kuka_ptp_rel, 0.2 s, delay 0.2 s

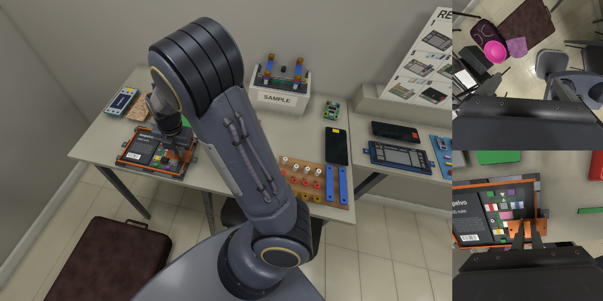R joints -39 43 -42 104 11 44 48, 458 -157 58, 1 1 -100, -77 -64 -1, 13. L joints 24 -13 5 87 -18 99 -23, 275 406 365, 0 0 -100, 0 -100 0, 110. Torso joints 532. Base. Head -36 56. Camera 30 -41 674, 46 -33 -83, -59 -81 0

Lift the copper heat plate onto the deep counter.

R: PTP_REL {A1 -0.78, A2 -3.26, A3 -1.57, A4 7.22, A5 -1.50, A6 -4.55, A7 -0.89}
R: GRIP(0.0)
L: PTP_REL {A1 -0.01, A2 0.09, A3 0.04, A4 -0.05, A5 -0.01, A6 0.00, A7 0.05}
